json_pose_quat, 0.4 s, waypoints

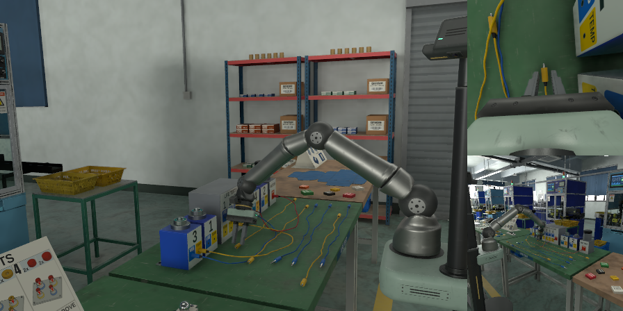R 660 35 23, 1 42 -91, 100 -3 0, 24. Base. Camera 52 1442 587, 40 -91 -15, -92 -40 -3
{"arm": {"position": [0.660, 0.035, 0.023], "rotation": [0.150, -0.701, -0.679, -0.156], "gripper": 0.024}, "base": [0.000, 0.000, 0.000]}

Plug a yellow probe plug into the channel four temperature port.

{"arm": {"position": [0.660, 0.034, 0.016]}, "base": [0.000, 0.000, -0.001]}
